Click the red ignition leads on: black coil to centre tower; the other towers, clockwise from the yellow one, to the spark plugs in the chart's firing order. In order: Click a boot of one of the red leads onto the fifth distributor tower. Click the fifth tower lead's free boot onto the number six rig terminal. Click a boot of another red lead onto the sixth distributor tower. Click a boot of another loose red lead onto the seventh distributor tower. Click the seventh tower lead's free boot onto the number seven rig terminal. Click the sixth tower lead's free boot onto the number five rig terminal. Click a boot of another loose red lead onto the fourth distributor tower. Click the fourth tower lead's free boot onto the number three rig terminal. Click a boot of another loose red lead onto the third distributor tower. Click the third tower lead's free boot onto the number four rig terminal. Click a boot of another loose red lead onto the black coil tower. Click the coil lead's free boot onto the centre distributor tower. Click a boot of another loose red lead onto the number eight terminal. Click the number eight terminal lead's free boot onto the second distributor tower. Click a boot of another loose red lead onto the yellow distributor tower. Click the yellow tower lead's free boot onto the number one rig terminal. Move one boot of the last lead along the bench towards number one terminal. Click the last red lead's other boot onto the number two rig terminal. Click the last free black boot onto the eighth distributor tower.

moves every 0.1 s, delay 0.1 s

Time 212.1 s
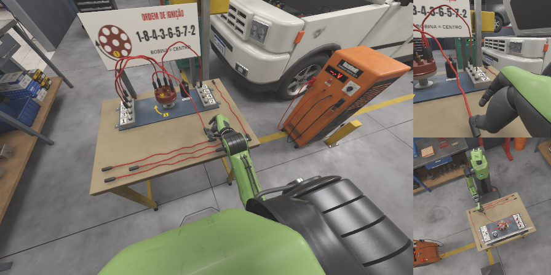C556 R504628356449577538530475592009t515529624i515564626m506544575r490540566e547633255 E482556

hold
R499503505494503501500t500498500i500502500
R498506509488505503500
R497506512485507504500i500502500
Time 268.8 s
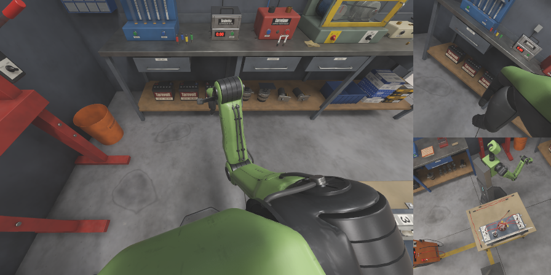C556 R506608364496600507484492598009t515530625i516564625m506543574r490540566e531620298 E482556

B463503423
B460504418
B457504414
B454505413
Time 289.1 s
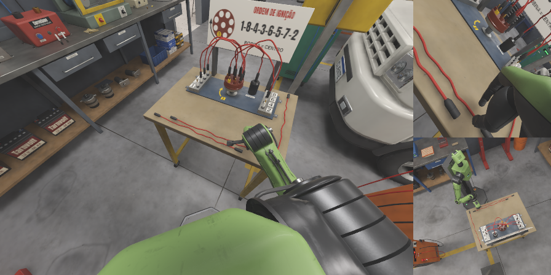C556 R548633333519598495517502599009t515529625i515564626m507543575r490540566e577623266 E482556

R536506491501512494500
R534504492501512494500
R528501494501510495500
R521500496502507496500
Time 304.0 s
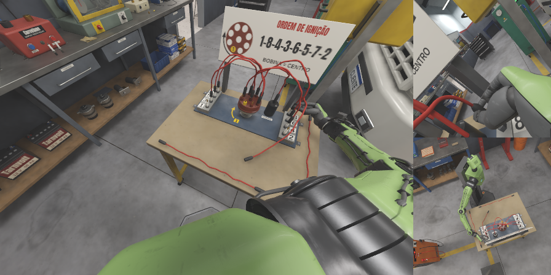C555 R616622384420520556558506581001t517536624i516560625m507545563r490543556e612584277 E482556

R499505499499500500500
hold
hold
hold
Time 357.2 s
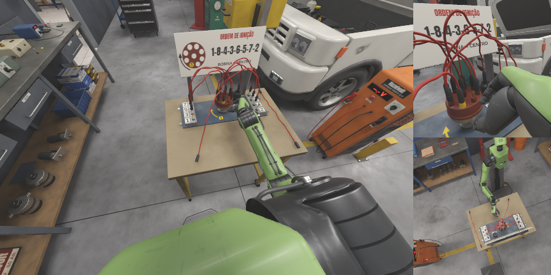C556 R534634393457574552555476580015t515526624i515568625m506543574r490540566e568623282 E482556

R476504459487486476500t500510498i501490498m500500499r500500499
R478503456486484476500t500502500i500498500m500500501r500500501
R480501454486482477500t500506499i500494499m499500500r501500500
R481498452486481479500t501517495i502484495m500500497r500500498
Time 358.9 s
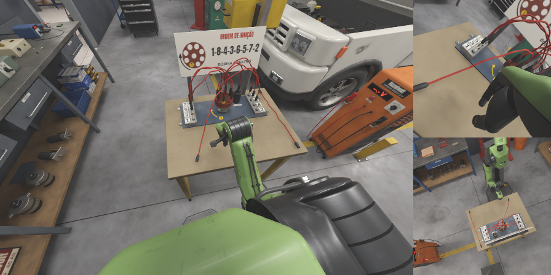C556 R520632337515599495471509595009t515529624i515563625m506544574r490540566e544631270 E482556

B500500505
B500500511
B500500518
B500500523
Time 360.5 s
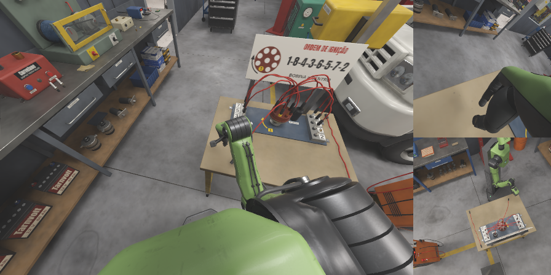C556 R520632337515599495471509595009t515529624i515563625m506544574r490540566e545631269 E482556

B500500580
R499500501 B500500583
B501500585
B501500587
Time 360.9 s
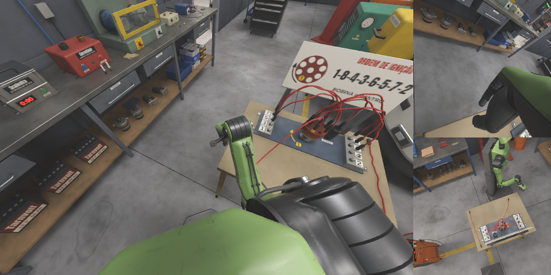C556 R520632338515599495471509595009t515529624i515563625m506544574r490540566e545631269 E482556

B500500588
B500500590
B500500590
B500500590
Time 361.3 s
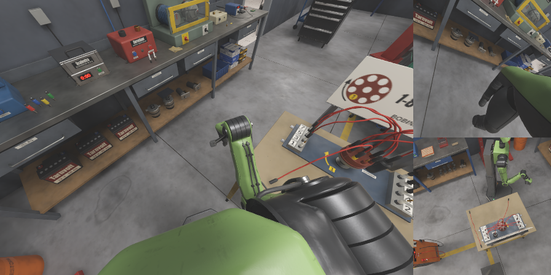C556 R519632338515599495471509595009t515529624i515563625m506544574r490540566e544631270 E482556

B500500589
B501500588
B501500587
B500500586
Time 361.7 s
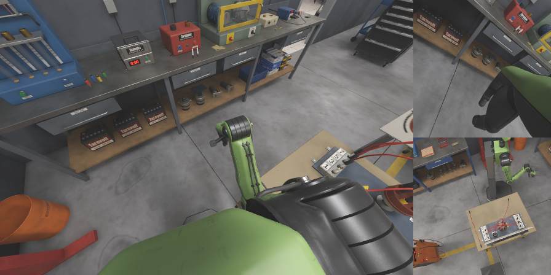C556 R519632338515599495471509595009t515529624i515563625m506544574r490540566e545631269 E482556

B500500584
B500500582
B500500579
B500500576
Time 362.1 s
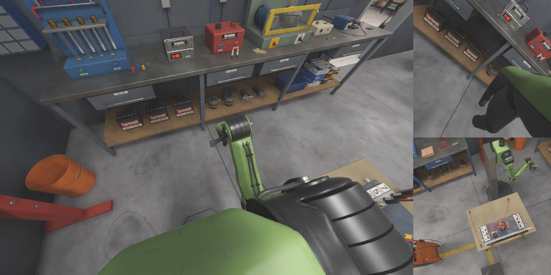C556 R520632338515599495471509595009t515529624i515563625m506544574r490540566e544631271 E482556

B500500573
B500500569
R500500499 B500500565
B501499560
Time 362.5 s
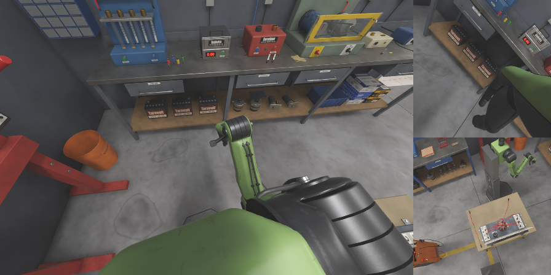C556 R520632338515599495471509595009t515529624i515563625m506544574r490540566e544631270 E482556

B501499556
B500499551
B500499547
B500499541
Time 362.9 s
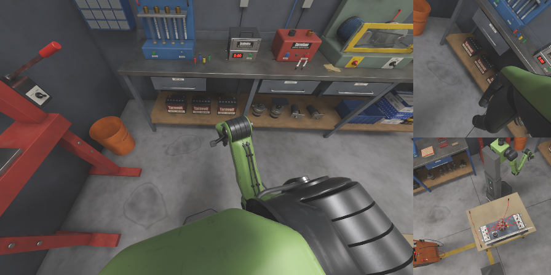C556 R520632337515599495471509595009t515529624i515563625m506544574r490540566e545631269 E482556

B500499535
R500500500 B500499530
B500499524
B500499519
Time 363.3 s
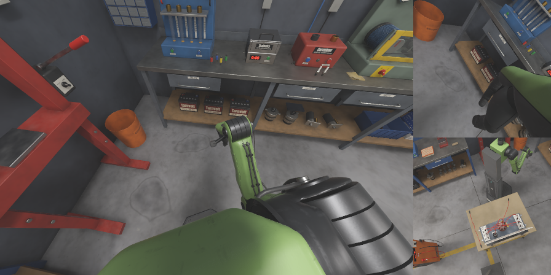C556 R520632337515599495471509595009t515529624i515563625m506544574r490540566e544631270 E482556

B500499513
R501500500 B501499507
B499499500
R500500500 B494499492
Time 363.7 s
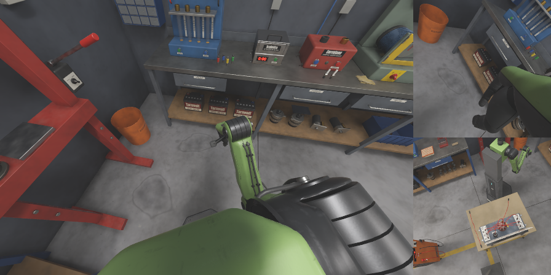C556 R520632338515599495471509595009t515529624i515563625m506544574r490540566e544631270 E482556

B488500481
R500499498500500500500 B481500468
R501499498 B474501457
R501499498 B468501448
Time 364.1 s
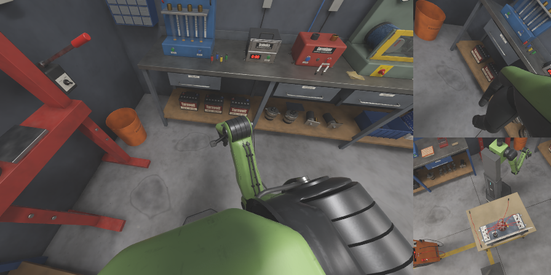C556 R520632337515599495471509595009t515529624i515564625m506544574r490540566e543631272 E482556

R501499498 B463502438
B457503431
B453504424
R501499498 B449504420
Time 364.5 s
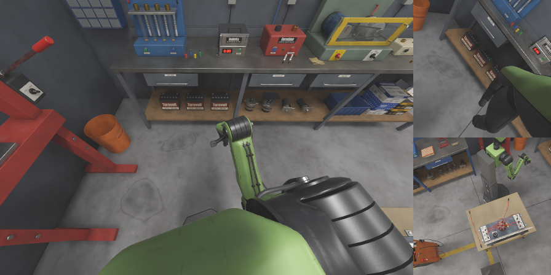C556 R520632337515599495471509595009t515529624i515564625m506544574r490540566e542631273 E482556

B446505417
B443505414
B442506413
B441506413
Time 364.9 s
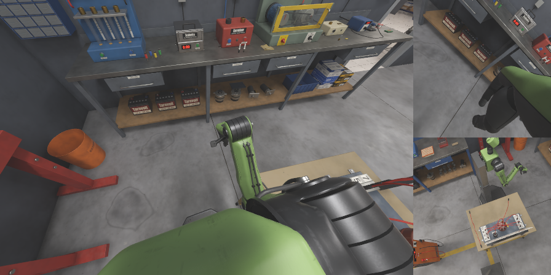C556 R520632337515599495471509595009t515529624i515564625m506544574r490540566e542631274 E482556

B441506414
B442506417
B444506420
B447505425
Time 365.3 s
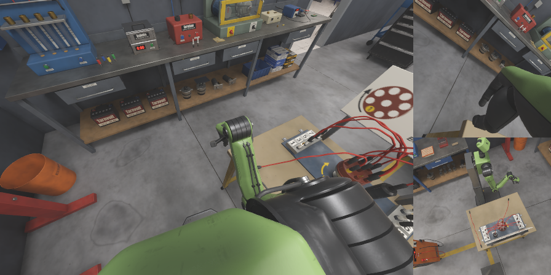C556 R520632337515599495471509595009t515529624i515564625m506544574r490540566e542631274 E482556

B450505431
B454504436
B458504442
B463503451
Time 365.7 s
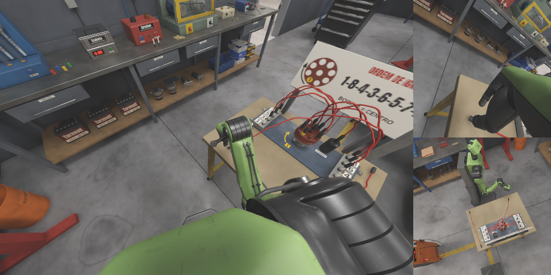C555 R520631337515599495471509595009t515529624i515564625m506544574r490540566e542631274 E482556

B469503459
B475502467
R499501502 B482502476
B488502486
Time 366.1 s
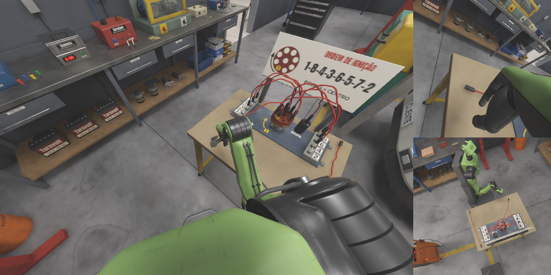C555 R520631337515599495471509595009t515529624i515564625m506544574r490540566e543631272 E482556

R498500502 B495502494
hold
hold
R500501501
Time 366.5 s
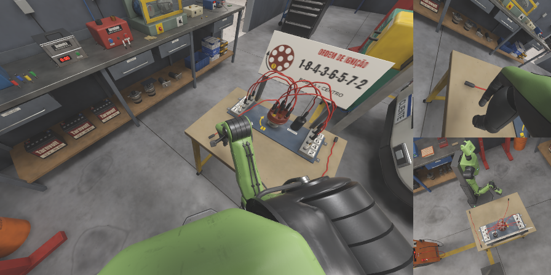C555 R520631338515599495471509595009t515529624i515564625m506544574r490540566e544631271 E482556

hold
hold
hold
hold
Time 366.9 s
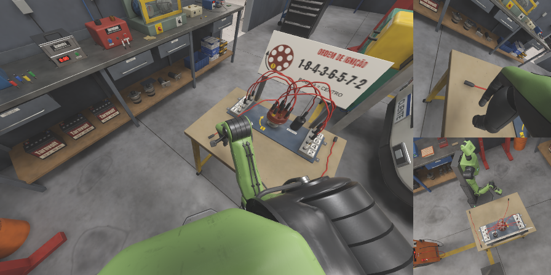C556 R520631338515599495471509595009t515529624i515564625m506544574r490540566e544631271 E482556

hold
R496510517498501500500 B500500500
R492520535495502499500
R490527547493503499500
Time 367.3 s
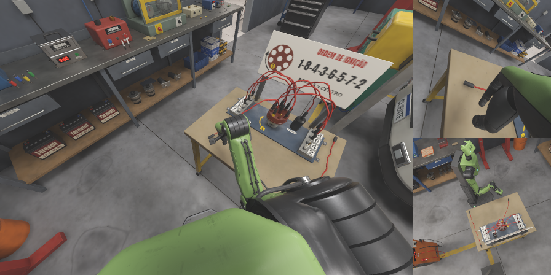C555 R519634342515599493472511595009t515529624i515563625m506544574r490540566e543631272 E482556

R489530550492503499500
R489531549492502499500
R490530545493502499500
R491528539494502500500
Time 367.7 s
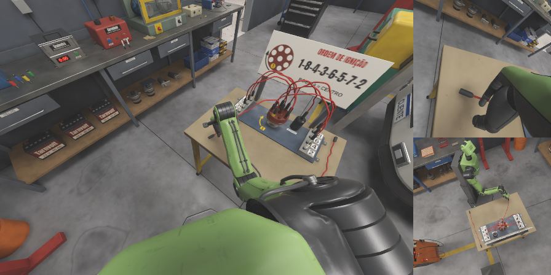C556 R515647361516597480475523594009t515529624i515564625m506544574r490540566e538627286 E482556

R492526533494502500500
R493521526495502500500
R495516519496501500500
R497509510498501500500
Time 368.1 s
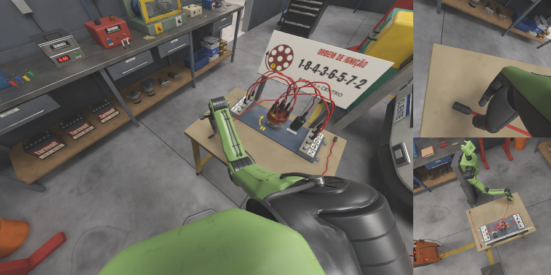C556 R512657374516594471478532592009t515529624i515564625m506544574r490540566e533620297 E482556

hold
hold
hold
R497508494505498502500t500498500i500503500
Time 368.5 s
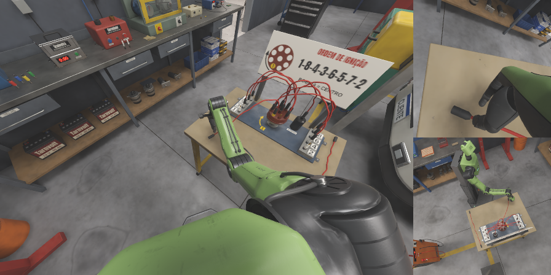C556 R511658375516594470479533592009t515529624i515564625m506544574r490540566e532619300 E482556

R494515488510497503500
R495517486508497503500
R498514491505499502500
R500513496
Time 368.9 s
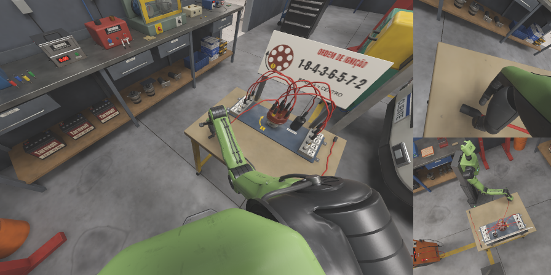C556 R509663372513597479475524594012t515527624i515566625m506544574r490540566e533624292 E482556

R501511498
R500506499
hold
hold
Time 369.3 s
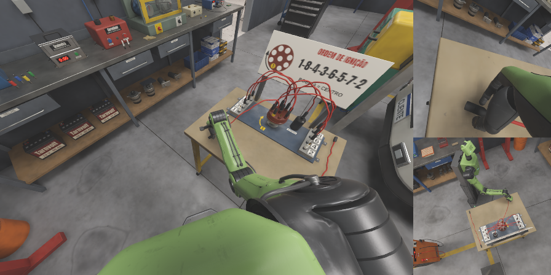C556 R509667371512597481475522594012t515527624i515566625m506544574r490540566e534625289 E482556

Rt500504500i499497500
Rt500505500i500496500
Rt500505500
Rt500504500i500496500
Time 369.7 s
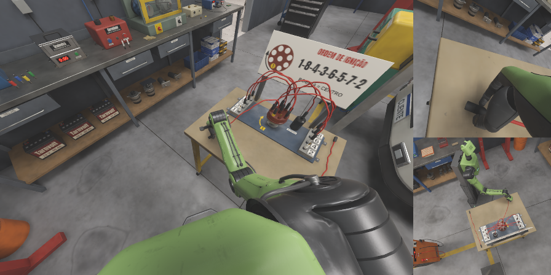C556 R509667371512597481475522594007t515531624i515563625m506543574r490540566e534625289 E482556

Rt500504500i500496500
R500500500t500504500i500496500
Rt501504499i501496499
Rt501512496i502488496m500500498r500500497
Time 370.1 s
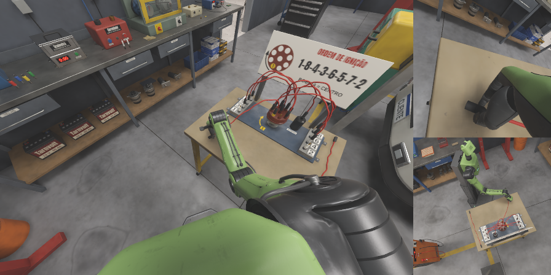C556 R509667371512597481475522594004t515534625i515561626m506543574r490540566e534625289 E482556

Rt502520492i503480492m500500497
Rt502521491i503479491m500500497r500500497
Rt502521492i504478491m500500497r500500497
Rm500500497r500500497
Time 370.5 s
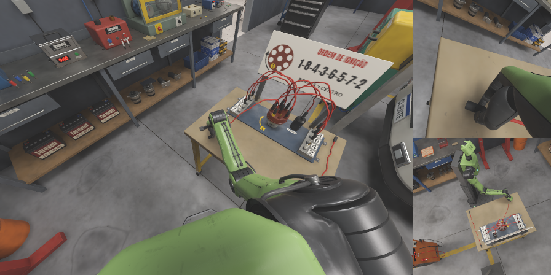C556 R509667371512597481475522594001t515536624i515560625m506544571r490540563e534625289 E482556

Rm500500497r500500497
Rm500500497r500500497
hold
R500498500m500500497r500501497
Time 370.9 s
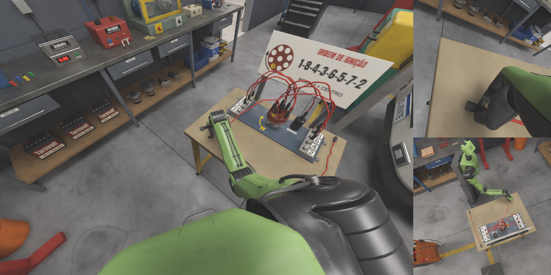C556 R509667371512597481475522594001t515536624i516560625m507544567r490540559e534625289 E482556

R500488500502500500500
R502477501504499500500m500500497
R509474502508496498500r500501499
R517478503511492495500
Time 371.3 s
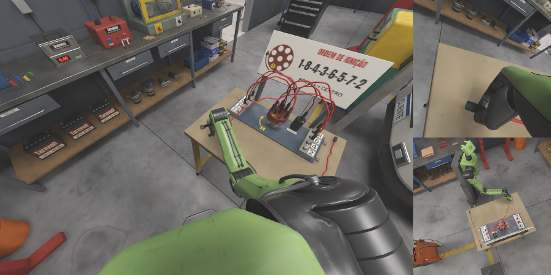C556 R510661371513598485474518595001t515536624i516560625m507544564r490541557e535625289 E482556

R524486505514488491500m500501499r500502499
R528492509515486489500
R529495516517485487500
R528494524518484486500
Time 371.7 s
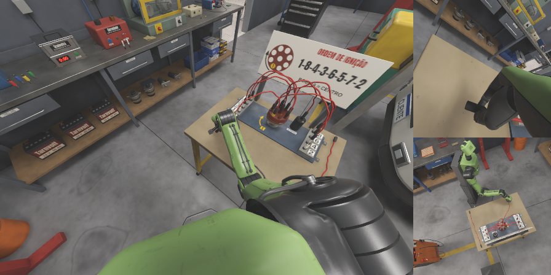C556 R519656374524597505461505592002t515536624i516560625m507545563r490543555e542627284 E482556

R527492529519484484500
R527489533519485484500
R527486534519486483500
R526484535519487483500
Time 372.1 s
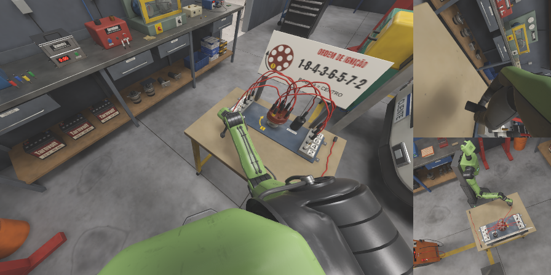C556 R533651389542582540439492579002t515536624i516560625m507545563r490544555e551627284 E482556

R526482534519488483500
R525481532518489483500
R525480529517490482500
R525481527516491482500
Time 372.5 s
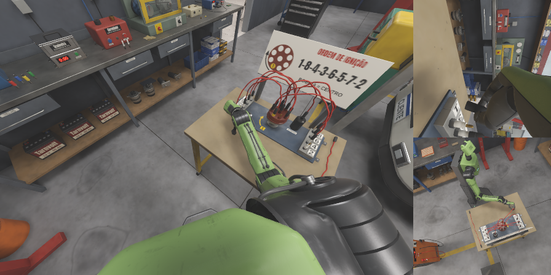C556 R544643404550556566424491565002t515536624i516560625m507545563r490544555e558624287 E482556

R524487524514494485500
R521494522510496488500
R514503516503499493500
R507510510498501498500
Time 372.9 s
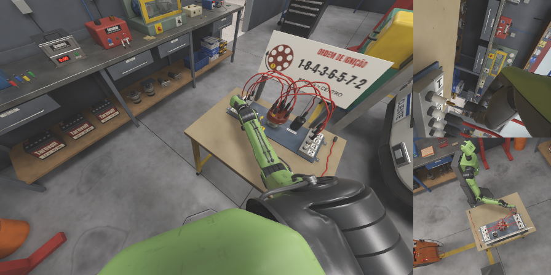C556 R553638414553533578418497557002t515536624i516560625m507545563r490544555e562620291 E482556

R502508504
hold
hold
hold
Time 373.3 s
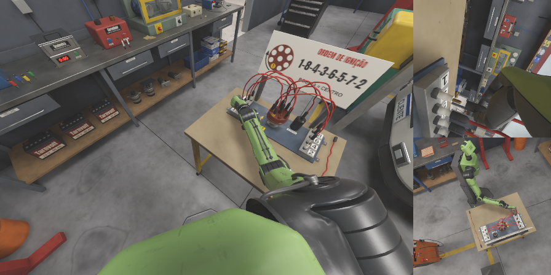C556 R555640415555534577419499558002t515536624i516560625m507545563r490544555e562619293 E482556

R500500500500500500500
hold
R499502499
R499505499
R499506499
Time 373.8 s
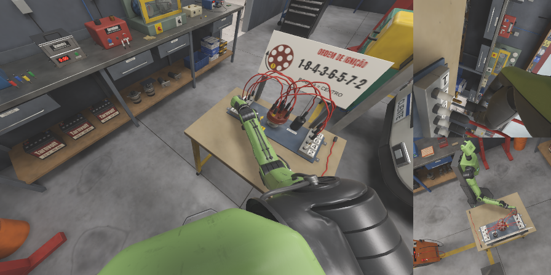C556 R555641415554534577419499558002t515536624i516560625m507545563r490544555e561619293 E482556

R500504499500500500500
R500504499
R500504500
R499504500
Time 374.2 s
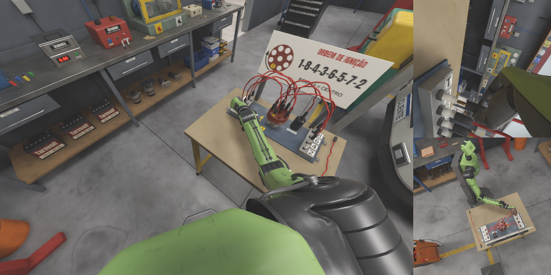C556 R555643415554534577419499558002t515536624i516560625m507545563r490544555e561620293 E482556

R499503500500500500500
hold
hold
hold
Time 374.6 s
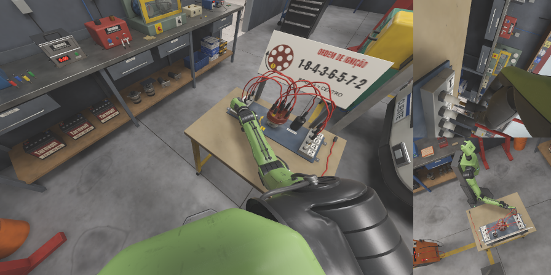C556 R555644415554534577418499558002t515536624i516560625m507545563r490544555e561620293 E482556

R501503500499501501500t504523491i505475489
R501507500498502502500t504526489i505472487
R502509500497502502500
R502512500497502502500
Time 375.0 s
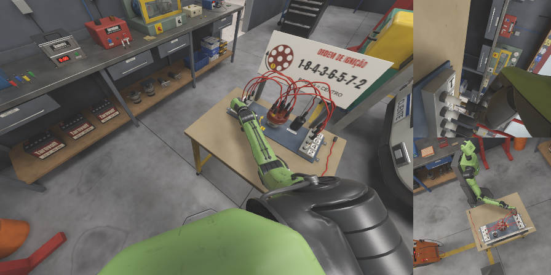C555 R555645416554536576419498559001t515536624i516560625m507545563r490544555e561620294 E482556

R503513499
R503513498
R503510498
hold
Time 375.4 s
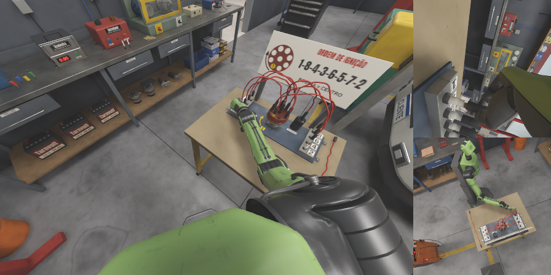C555 R555647416554538575420497560001t514537624i516560625m507545563r490544555e560619295 E482556

hold
hold
hold
hold
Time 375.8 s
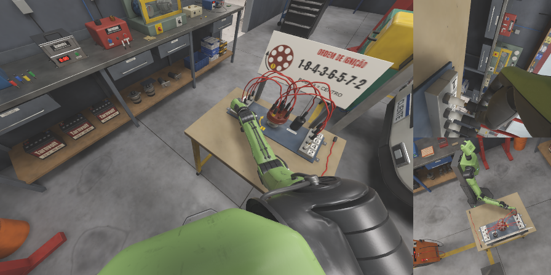C555 R555647416554538575420497560001t514537623i516560625m507545563r490544555e560619295 E482556

R502509499t506524490
R501505500t503512496i502486495
R499501501t500499500i500501500
R499501501t500499500i500502500
R499499501t500498500i500503500
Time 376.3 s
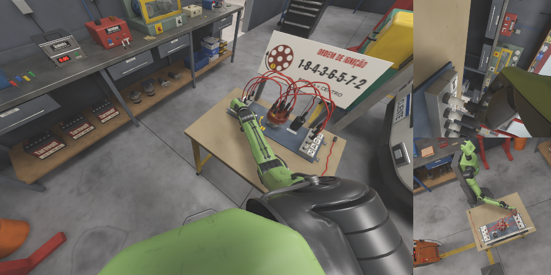C555 R555646416555538574420498560002t514536624i515561625m507545563r490544555e560619295 E482556

R499494500t500498500
R499489500
R500491500t500499500
Rt500498500m500500501
